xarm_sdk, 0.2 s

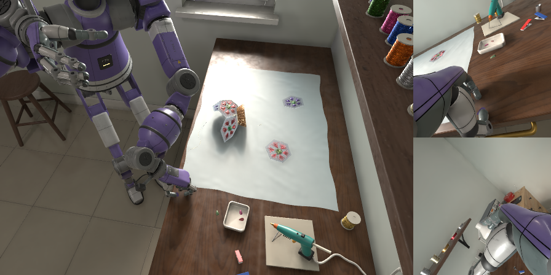R 474 -100 1309, 62 78 -10, 78 -62 2, 96, tips 15 -12 123, 21 106 124, 4 106 125, -13 107 122. L 548 -8 745, 9 -5 -99, -49 -87 0, 12, tips 18 -28 106, 17 -66 107, 6 -43 74, -10 -40 66. Camera 956 -173 1590, -52 36 -78, 57 82 -1
right.set_servo_cartesian([474.2, -99.6, 1308.7, 167.1, -84.1, 64.1])
right.set_gripper_position(850)
right.move_thumb(15.0, -12.1, 123.1)
right.move_index(21.1, 105.7, 124.2)
right.move_middle(4.0, 106.4, 125.3)
right.move_ring(-12.5, 106.7, 121.6)
left.set_servo_cartesian([548.3, -7.5, 745.3, 179.8, -5.9, -29.5])
left.set_gripper_position(107)
left.move_thumb(17.7, -27.7, 106.2)
left.move_index(17.3, -66.4, 107.4)
left.move_middle(6.3, -43.2, 73.8)
left.move_ring(-10.0, -40.2, 66.0)

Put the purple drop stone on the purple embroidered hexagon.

right.set_servo_cartesian([474.3, -99.5, 1308.7, 167.1, -84.0, 64.1])
right.move_thumb(14.9, -12.0, 123.1)
right.move_index(21.1, 105.6, 124.3)
right.move_middle(3.9, 106.3, 125.3)
right.move_ring(-12.6, 106.7, 121.6)
left.set_servo_cartesian([547.8, -7.7, 744.2, 179.7, -5.8, -29.5])
left.set_gripper_position(50)
left.move_thumb(17.6, -32.0, 106.2)
left.move_index(18.3, -61.4, 107.4)
left.move_middle(6.5, -43.2, 73.1)
left.move_ring(-9.8, -40.2, 65.6)
